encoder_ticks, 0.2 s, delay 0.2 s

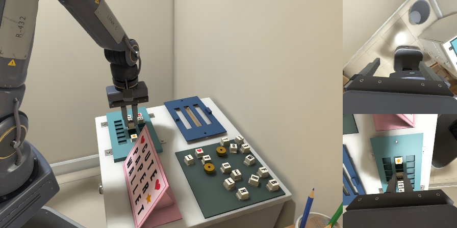R joints -8 24 -22 118 -18 37 -42, 382 -280 774, 0 0 -100, -71 71 0, 17. L joints -28 7 -9 107 -19 73 26, 368 168 958, 0 0 -100, 0 -100 0, 110. Torso joints 399. Base. Camera -94 -667 1226, 72 37 -58, 46 -89 -1
1954,2318,1797,3394,1839,2468,1569,17,1724,2131,1941,3267,1837,2883,2340,110,399,0,0,2048

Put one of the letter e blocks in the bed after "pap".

1969,2349,1798,3399,1839,2428,1567,13,1724,2131,1941,3268,1837,2883,2340,110,399,0,0,2048
